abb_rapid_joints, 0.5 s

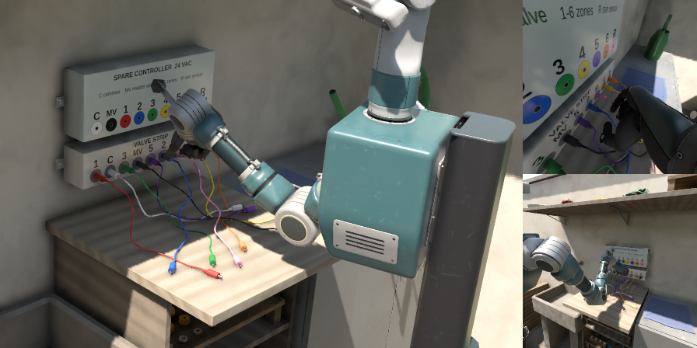R joints 34 16 -3 93 -25 -102 95, 621 -370 132, 48 -8 -87, -17 -99 0, 10, tips 18 29 106, 18 65 108, 7 43 75, -10 40 66, -22 39 59. Torso joints 726. Base. Camera -255 1251 864, 35 -86 -38, -91 -41 9
MoveAbsJ [33.6,16.5,-2.9,93.0,-25.1,-102.2,95.0], vmax, fine, tool0;
g_MoveTo 9.9;
Set_thumb [17.8,29.1,106.1];
Set_index [17.7,64.7,107.9];
Set_middle [6.6,43.2,74.6];
Set_ring [-10.0,39.9,66.0];
Set_little [-21.6,38.8,59.4];
Set_torso [726.5];
Set_base [0.0,0.0,0.0];

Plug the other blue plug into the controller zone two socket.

MoveAbsJ [16.0,16.9,-4.1,115.2,-10.2,-92.9,77.7], vmax, fine, tool0;
g_MoveTo 10.7;
Set_thumb [17.8,28.5,106.4];
Set_index [17.7,65.2,107.9];
Set_middle [6.6,43.3,74.7];
Set_ring [-10.0,39.8,66.0];
Set_little [-21.1,39.2,59.1];
Set_base [0.1,0.1,0.0];
